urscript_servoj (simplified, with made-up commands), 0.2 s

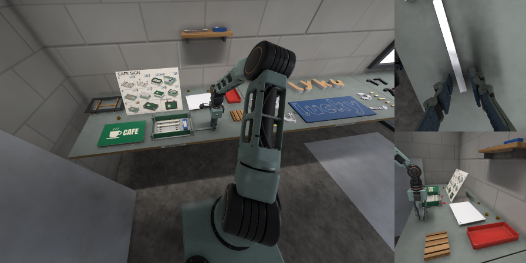R joints 23 51 22 91 -26 43 -79, 570 -71 23, 0 0 -100, 100 0 0, 31. Torso joints 379. Base. Head -8 50. Camera -4 124 691, 63 -9 -77, -15 -99 0
servoj([0.4017, 0.8845, 0.3907, 1.5953, -0.4508, 0.7493, -1.3774])
rq_move(198)
set_torso([0.379])
set_base([0.000, 0.000, 0.0000])
set_head([-0.1476, 0.8798])

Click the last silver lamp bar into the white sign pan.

servoj([0.4024, 0.8845, 0.3910, 1.5947, -0.4506, 0.7499, -1.3782])
rq_move(255)
